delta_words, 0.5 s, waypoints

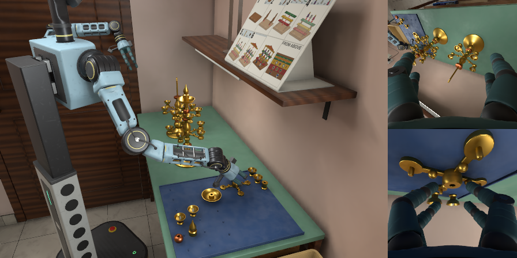R 183 735 969, 49 75 44, -66 -1 75, 41, tips 18 -29 131, 19 28 131, -19 28 131, -19 -28 131. L -352 361 1527, 41 81 -43, -7 50 87, 112, tips 19 66 131, 19 -66 131, -19 -66 131, -19 66 131. Base. Camera 782, 0 45 89, 100 1 0

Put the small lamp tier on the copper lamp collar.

R right 1 down 8 away 1 tipnear 1 open 1t500502501i500498500m500499501r500501501 L right 0 B500500500
